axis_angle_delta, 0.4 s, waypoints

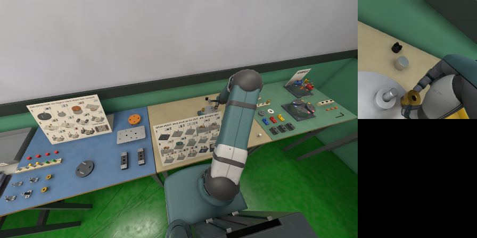R 613 -283 95, 0 0 -100, 88 -48 0, 15, tips 16 27 125, 14 69 125, 7 44 70. Base. Camera 13 158 818, 59 -12 -80, -20 -98 0

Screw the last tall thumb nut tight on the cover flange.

position: 0.0 0.0 0.0; rotation: -0.12 0.62 -0.78 0.1; gripper: 1.0; thumb: -1.7 0.4 0.0; index: 1.6 -0.4 0.0; middle: 0.0 0.0 0.0
